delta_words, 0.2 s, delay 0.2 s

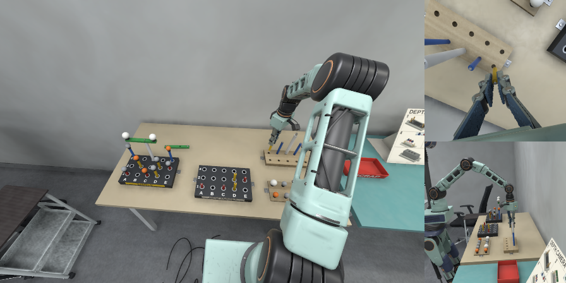R 322 633 580, 0 100 0, -76 0 -65, 10. Base. Camera 758, 0 74 67, 100 0 0

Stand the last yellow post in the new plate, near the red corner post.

R left 58 up 25 near 30 tipaway 0 close 10 B500500500
